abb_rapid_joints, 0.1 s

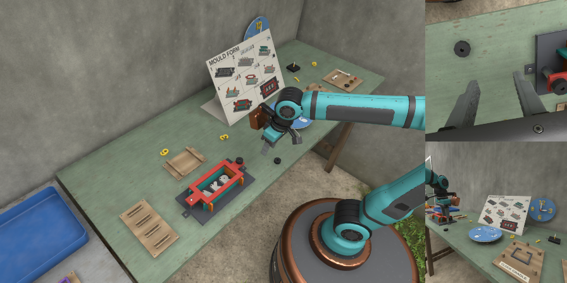R joints -26 -23 124 0 70 22, 411 173 100, 14 7 -99, -8 99 6, 45. Camera 16 838 910, 50 -48 -72, -68 -73 1
MoveAbsJ [-26.3,-23.1,124.5,0.2,69.5,21.8], vmax, fine, tool0;
g_MoveTo 44.9;

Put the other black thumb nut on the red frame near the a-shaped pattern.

MoveAbsJ [-23.2,-23.2,126.1,0.0,74.4,9.2], vmax, fine, tool0;
